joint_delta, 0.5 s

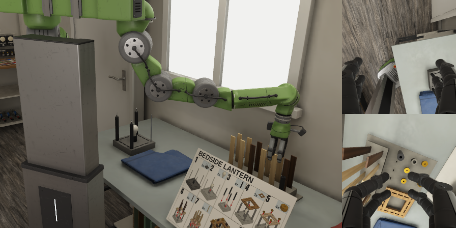R joints 71 31 41 25 139 121 -104, 268 -727 229, 0 2 -100, -99 14 0, 32, tips 19 -25 147, 18 24 147, -18 24 147, -18 -24 147. L joints 30 -4 84 37 108 162 -144, 470 420 340, 0 -1 -100, 75 -66 0, 126, tips 18 74 147, 18 -74 147, -18 -74 147, -18 74 147. Torso joints 838. Base. Camera -1012 -714 826, 89 30 -34, 34 -94 4

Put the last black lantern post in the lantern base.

R516584353484566369548501t500499500i500500500m500500500r500500500 L500500499501500499500500
